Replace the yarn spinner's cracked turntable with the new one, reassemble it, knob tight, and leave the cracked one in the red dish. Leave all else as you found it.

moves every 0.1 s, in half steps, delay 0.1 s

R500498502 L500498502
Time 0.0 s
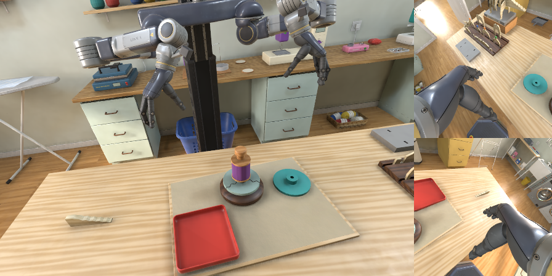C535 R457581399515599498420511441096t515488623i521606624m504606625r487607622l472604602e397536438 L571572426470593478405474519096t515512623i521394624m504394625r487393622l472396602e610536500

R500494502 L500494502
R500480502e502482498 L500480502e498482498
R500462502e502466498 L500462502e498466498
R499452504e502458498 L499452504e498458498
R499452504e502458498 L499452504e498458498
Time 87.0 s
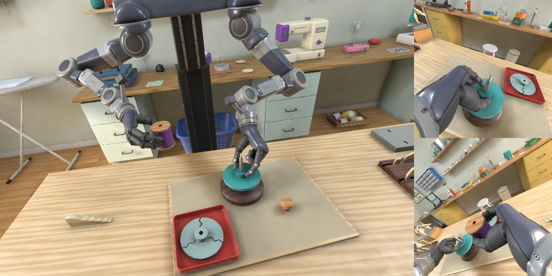C535 R456586379592534482481500402045t516516624i524577625m506577625r490543556l478541551e356558465 L512617369451573452430500571017t515476624i515432625m507455562r490457556l478458551e575591465

L502518502
L502508502
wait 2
Lt500491498i501508498
Lt500497500i500503500
Lt500501500i500499500
Lt500502500i500498500
Lt500503500i500497500
Lt500504500i500496500
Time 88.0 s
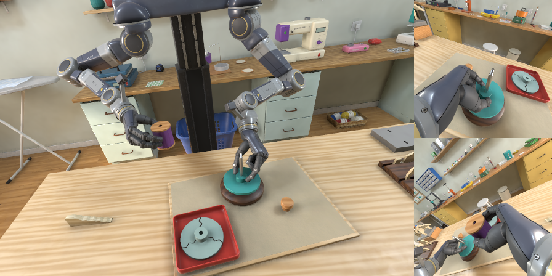C535 R456586379592534482481500402045t516516624i524577625m506577625r490543556l478541551e356558465 L512621369451573452430500571021t515478624i515430625m507455562r490457556l478458551e574593467

Lt500512500i500488500m500501505r500502503l500502504
Lt500516500i500483500m500501506r500501503l500501503
Lm500499507r500502507l501502506
Li500492500m500500506r500500504
Lm500500505l500500503
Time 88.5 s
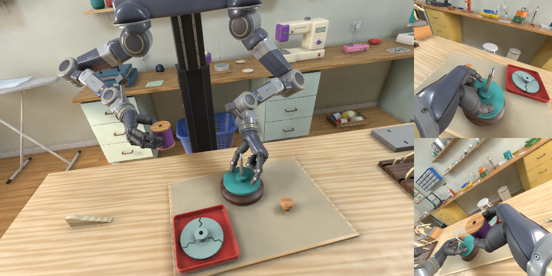C535 R456586379592534482481500402045t516516624i524577625m506577625r490543556l478541551e356558465 L512621369451573452430500571046t515495624i515412626m507455570r490459562l478461557e574593467

Lm500501504r500500502l500500502
Lr500500502
L500496502r500500502
Lr500500502l501500501
L502496502
L502494502r500501501
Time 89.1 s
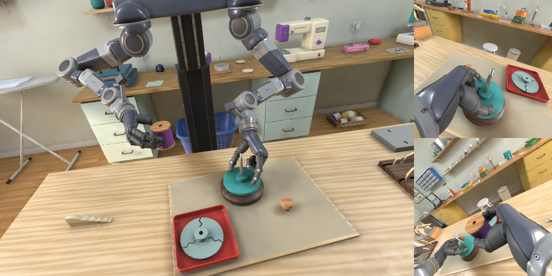C535 R456586379592534482481500402045t516516624i524577625m506577625r490543556l478541551e356558465 L512621369451573452430500571047t515496624i515411626m507456574r490459565l479461559e574592467

L505490505
L509486511500502500500
L518480518501506496500
L525476525501512492500
Rt505544484 L532474530502520488500e556456517
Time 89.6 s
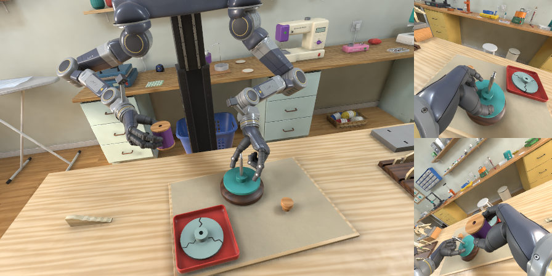C535 R456586379592534482481500402045t516516624i524577625m506577625r490543556l478541551e356558465 L515617371451574454432501574047t515495624i515411626m507456574r490460566l479461559e579590470

L536474535500528484500e566438517
L536474535500530482500
L532476532502528482500
L525482525504522486500
L516488518501514492500
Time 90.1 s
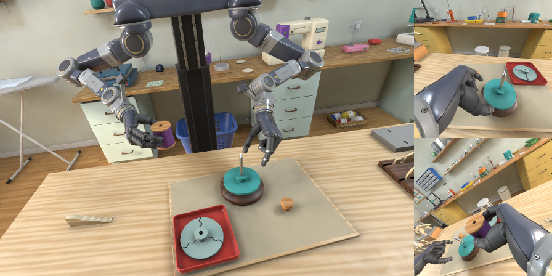C535 R456586379592534482481500402045t517516624i524577625m506577625r490543556l478541551e356558465 L524611379453581465451509587047t515495624i515411626m507456574r490460566l479461559e593575474

L507494509501506496500
hold
hold
hold
Lt500501500i500499500m499500501
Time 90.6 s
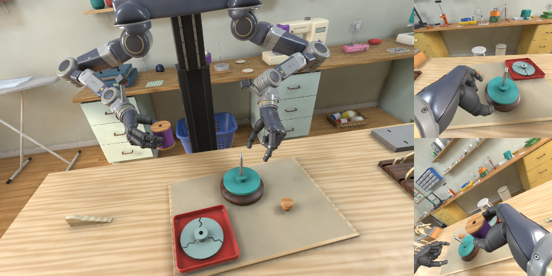C535 R456586379592534482481500402045t517516624i524577625m506577625r490543556l478541551e356558465 L526610382454583469457510590047t515495624i515411626m507456574r490460566l479461559e596570475

Lt500504501i502495501m499499512
Lt500510500i505489500m498486535
Lt500514499i506487499m499463547
Lt500512498i507489498m501443537
Lm502457518
Lm502472502
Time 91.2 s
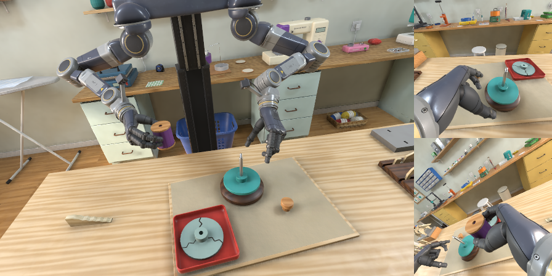C535 R456586379592534482481500402045t517516624i524577625m506577625r490543556l478541551e356558465 L526610382454583469457510590092t515510623i522395625m505413626r490460566l479461559e596570475

Lm500488499
Lm500493499
hold
hold
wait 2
L500500502500502500500t500498501i500501501
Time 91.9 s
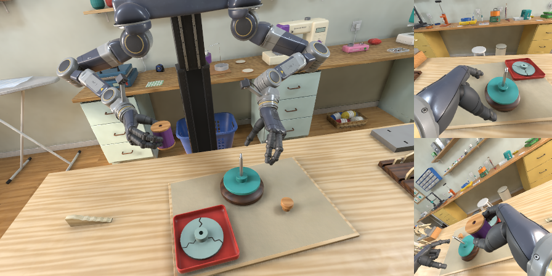C535 R456586379592534482481500402045t517516624i524577625m506577625r490543556l478541551e356558465 L526610382454583469457510590096t515512623i524394624m506394626r490460566l479461559e596570475

L502500496501506496500t500486502i500509501m500509500
L506500487501510494500t500483502i500512501m500512500
L511502475499518490500i500513500m500511499
R502498500 L515502466500524484500t500491499i500512500m500511500
R514500500 L515502462502526482500t500491499i500512500m500512500e511418443
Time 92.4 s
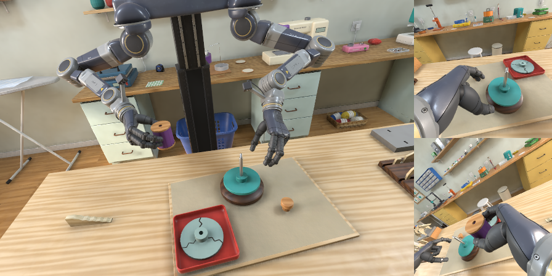C535 R456586379592534482481500402045t517516624i524577625m506577625r490543556l478541551e356558465 L528610378456586474468512594073t515495625i524409625m506406625r490460566l479461559e598564471

R529500498 L515502460502528482500t500495499i500506500m500512500e504408438
R549500492 L515504460500528482500t500495500i500505500m500505500e496406439
R568500489t503544484 L517504460500528482500t500496500i500504500m500505500e484408437
R580502488 L517504460502530482500i500503500m500501500
R582502488e542554421 L515504464502530482500i500502500m500503500
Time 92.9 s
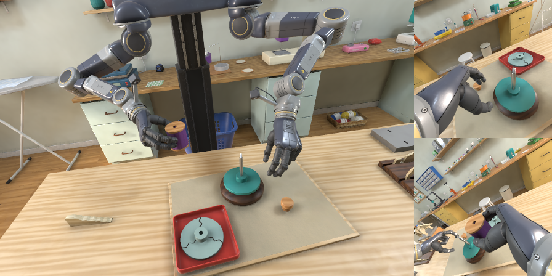C535 R469586376592534482481500402045t517516624i524577625m506577625r490543556l478541551e360565455 L532612366467593487497513599053t515487624i524420625m506419625r490460566l479461559e598540455

R572502489e544544425 L512504467502524484500t500497500i500502500
R564500490 L513500463500520486500t500500501i500501500m500501500
R555498493 L510492467498518488500e398412430
R543500495 L507490475497516492500t500501500e453476470
R539500497 L509504489503514492500e484504486
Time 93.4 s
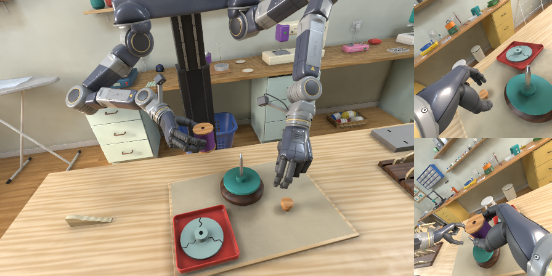C535 R488587373592534482481500402045t516516624i524577625m506577625r490543556l478541551e374578436 L536612356478597493522512597050t515486625i524421625m506421625r490460566l479461559e575509433

R537500497 L509504489503510492500e491510489
R535500496 L508502487501510492500e493510489
R541500493 L507502481501514490500e490512487
R558502489 L510506473502522486500e484522480
R566502490 L512512471502526482500e481526477
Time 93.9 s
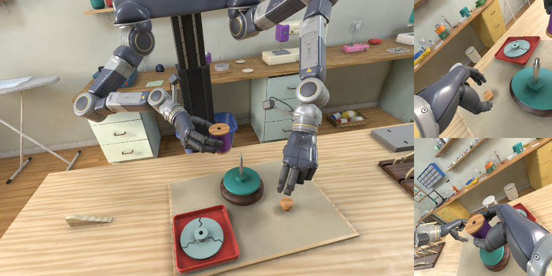C535 R500587370592534482481500402045t516516624i524577625m506577625r490543556l478541551e385583427 L539614350487599498536507593050t515486624i524421625m506421625r490460566l479461559e572512430

R558502491 L509518479502528482500
R541502495 L503518490500526484500
R522500499 L500514498500518488500
R508498501 L498508502499510494500e499516494
L498504504e504516497
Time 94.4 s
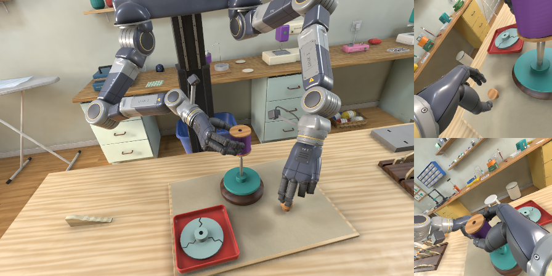C535 R510588368592534482481500402045t516516624i524577625m506577625r490543556l478541551e394586422 L540618347499600500554500584050t515486624i524421625m506421625r490460566l479461559e569517426

Le501510496
R502500502 L500498502500500498500
L500498502
L500498502500500500500
hold
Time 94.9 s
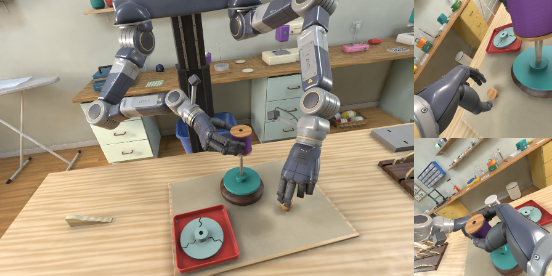C535 R510588368592534482481500402045t516516624i524577625m506577625r490543556l478541551e394587422 L540618347500600500555500584050t515486624i524421625m506421625r490460566l479461559e569517426

hold
R498500502
R498502502t501540487i498480496m499480494
R496508501t501537488i498482496m499481494
R496514501t501535490i498483497m499482495e498500504
R498518502t502534490m499483495
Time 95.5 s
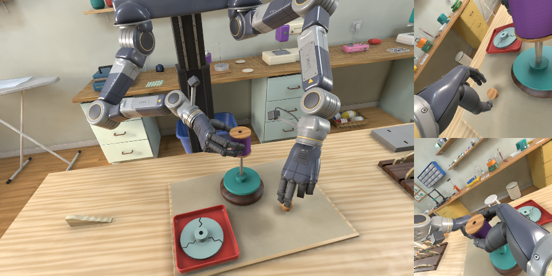C535 R510590368592534482481500402046t515516624i524577625m506577626r490543556l478541551e394587423 L540618347500600500555500584050t515486624i524421625m506421625r490460566l479461559e569517426

R498522500t502533491i499484497 Lt500499500
R498526502t502532491m500484495 L498502502t501494500i500503500m500503500
R500532502i499485497 L498506502t500498500i500502500m500502500e506514501
R500542502t502531492 L500512502t500493499i500504499m500504499r500500499e510522501
R498550502 L502518502t500501500i500501500m500501500r500500501e508526499
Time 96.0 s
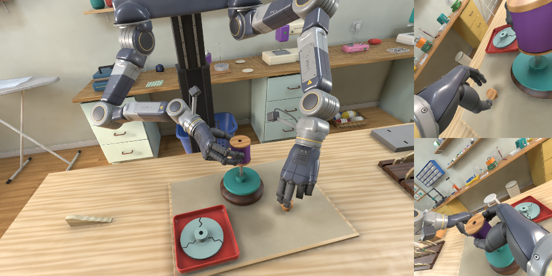C535 R510598368592534482481500402046t515516624i525577625m506578626r490543556l478541551e394590427 L540620347500600500555500584044t515482624i524423625m506423625r490460566l479461559e570519426

R500554502 L498520504t500496500i500502500m500502500r500500499e506526499
R498554502 L498518504t500502500i500500501r500500501
R498542502 L498518504t500501500
R498530502 L500516502
R498518502 L498516502e504524499
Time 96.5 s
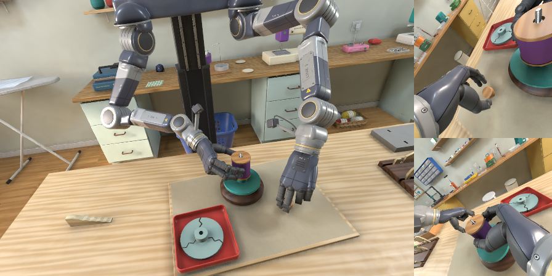C535 R510611368592534482481500402046t515516624i525577625m506577625r490543556l478541551e397597436 L540625347500600500555500584042t515481624i524425626m506425625r490460566l479461559e571524426

R498510502 L498514502e508526501
Re499498496 L500510502
L502506502
L500502500
Rt500530492m499485496
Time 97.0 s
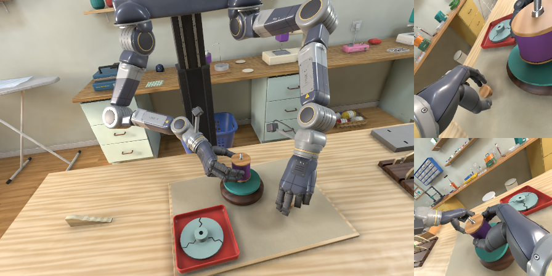C535 R510612368592534482481500402046t517516624i525577625m507577625r490543556l478541551e398598437 L540628347500600500555500584042t515482624i524425626m506425625r490460566l479461559e573529426

hold
Lt500496500i500506499m500504500
Lm500505500
Lt500496500i500506500
Lt500496500i500504500m500505500
Lt500496500i500504500m500505500
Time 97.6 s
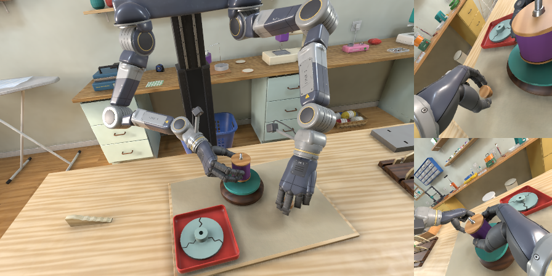C535 R510612368592534482481500402046t517516624i525577625m507577625r490543556l478541551e398598437 L540628347500600500555500584033t515478624i524430625m506429625r490460566l479461559e573529426

Lt500496500i500505500
Lt500501500i500501500m500502500
Lt501490498i499504499m500504499r500500499l500500499
Lt502479494i499508497m500508496r500500497l500500497
Lt503471490i498513496m500512495
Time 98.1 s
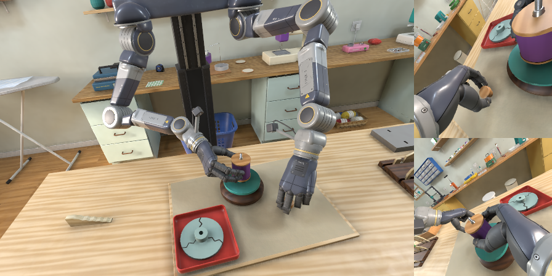C535 R510612368592534482481500402046t517516624i525577625m507577625r490543556l478541551e398598437 L540628347500600500555500584027t515476624i524434625m506433625r490460566l479461559e573529426

Lt502473491r500500497
Lt502473491i498514496m499514495r500500497l501499498
Ll501499498
Lr500500497l501499498
Lm500513495r500500497l500500498
hold
Lr500499497l500500498
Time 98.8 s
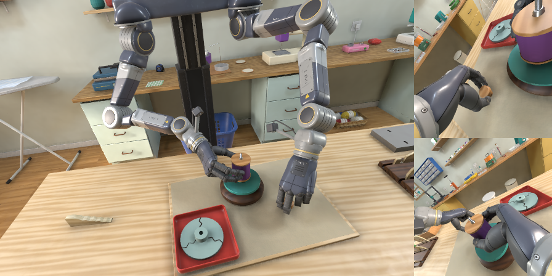C535 R510612368592534482481500402046t517516624i525577625m507577625r490543556l478541551e398598437 L540628347500600500555500584025t515474624i524434625m506434625r490460559l479460554e573529426

Le493498495
hold
L500494502498498502500r500499499l500499499
L500486502498496504500
L502476502495488509500
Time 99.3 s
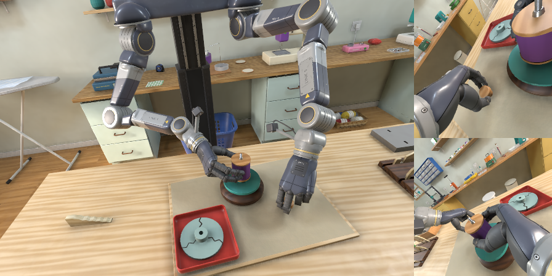C535 R510612368592534482481500402046t517516624i525577625m507577625r490543556l478541551e398598437 L540628347499600500554501584025t515474624i524435625m506434625r490459557l479459552e572528426

L501466504490482513500r499499499l500499499
L501462504488476517500
L501460504488472519500
L501462504488470519500
L500460502488470517500
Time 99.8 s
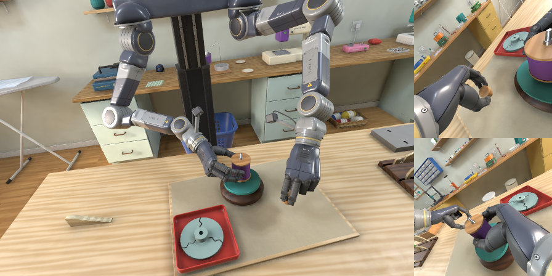C535 R510612368592534482481499402046t517516624i525577625m507577625r490543556l478541551e398598437 L540618348486598488534516593025t515474624i524435625m506434625r490458556l478458551e581523434

Rt499530492 L499460504490470517500
L501462504492468515500
L497460506492466515500
L491458509492466513500
L484452512494466513500e495472505
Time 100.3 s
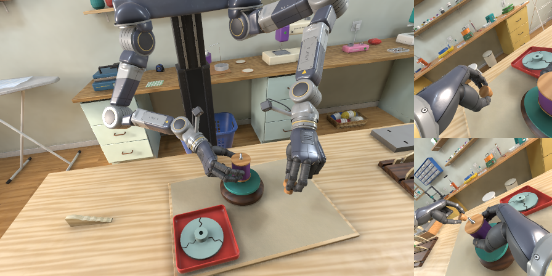C535 R510612368592534482481500402046t517516624i525577625m507577625r490543556l478541551e398598437 L540608348478594475504527596025t515474624i524435625m506434625r490458556l478458551e583518437

L476450517496466514500e499478508
L473452521499466510500e496480503
L469452522501466508500e492484499
L465454524503464506500e493492495
L464460526507464505500e488502486
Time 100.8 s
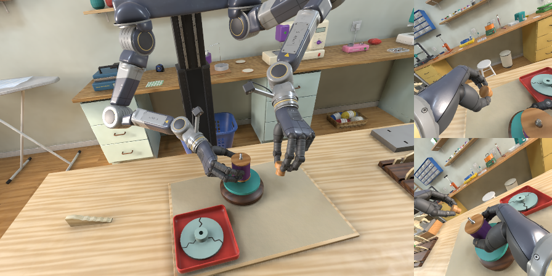C535 R510612368592534482481500402046t517516624i525577625m507577625r490543556l478541551e398598437 L533594353479591464466528590025t515474624i524435625m506434625r490458556l478458551e582511439

L462470525512466504500e481508477
L463482523514466502500e468504468
L463492523518468498500
L465496522521470497500
L465500522521470497500
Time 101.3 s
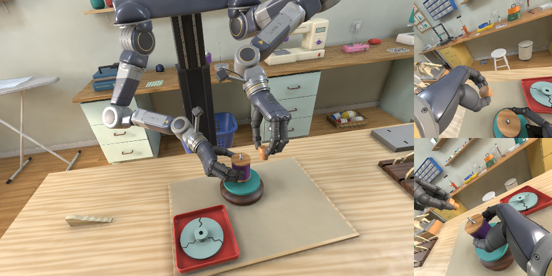C535 R510612368592534482481500402046t517516624i525577625m507577625r490543556l478541551e398598437 L524588359487594469441517579025t515474624i524435625m506434625r490458556l478458551e575511432

L467502520523470497500
L469502518523472495500
L470504516523472495500e442506468
L472506517521474495500
L474504517519480496500
